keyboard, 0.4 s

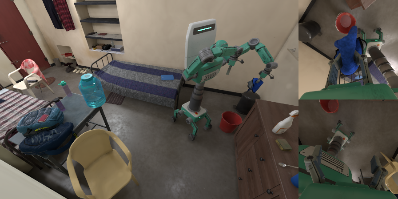R 779 707 1204, 0 100 0, -55 0 -84, 116. L 1224 909 1296, -11 99 12, -74 0 -67, 10. Base. Camera 1867, -3 66 75, 100 4 0

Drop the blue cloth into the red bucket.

L> a12 f89 w29 k3 q1 l3 x4
